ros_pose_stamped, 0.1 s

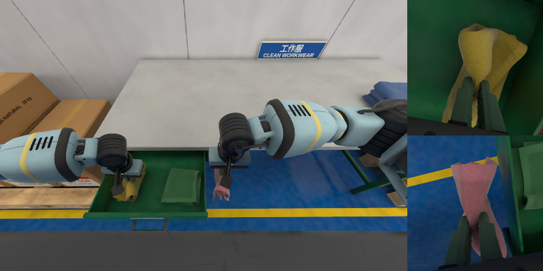R 396 -72 816, 0 -1 -100, 0 100 -1, 11. L 401 282 739, 0 16 -99, -1 99 16, 8. Base. Head 0 52. Camera 202 0 1266, 62 0 -79, 0 -100 0
right_pose: {position: {x: 0.3959, y: -0.0718, z: 0.8159}, orientation: {x: 0.001, y: -1.000, z: 0.003, w: 0.001}}
right_gripper: {position: 0.0107}
left_pose: {position: {x: 0.4011, y: 0.2818, z: 0.7388}, orientation: {x: 0.006, y: -0.997, z: -0.082, w: 0.001}}
left_gripper: {position: 0.0079}
base: {forward: 0.0000, left: 0.0000, turn_left: 0.000}
head: {pan: 0.000, tilt: 0.908}

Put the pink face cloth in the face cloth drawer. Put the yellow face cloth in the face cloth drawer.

right_pose: {position: {x: 0.3959, y: -0.0720, z: 0.8162}, orientation: {x: 0.000, y: -1.000, z: 0.001, w: 0.001}}
right_gripper: {position: 0.0055}
left_pose: {position: {x: 0.4013, y: 0.2736, z: 0.7229}, orientation: {x: 0.007, y: -0.996, z: -0.084, w: 0.000}}
left_gripper: {position: 0.0040}
